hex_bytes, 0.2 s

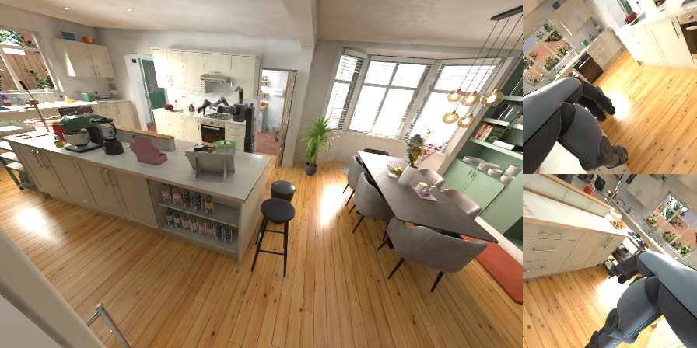R -745 527 3069, -21 98 -6, -95 -22 -23, 96, tips 16 -13 122, 29 106 123, 6 107 124, -18 107 121. L -823 527 2658, -18 98 13, 79 22 -57, 50, tips 17 -14 124, 27 -80 124, 6 -80 124, -16 -80 121. Base. Camera 1790, 4 48 88, 100 -9 0

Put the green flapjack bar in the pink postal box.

8108097FC8008008000008008008008008008008008008008008008008008008008008008007AE8008008008008008008008008008008008008BF8058C4
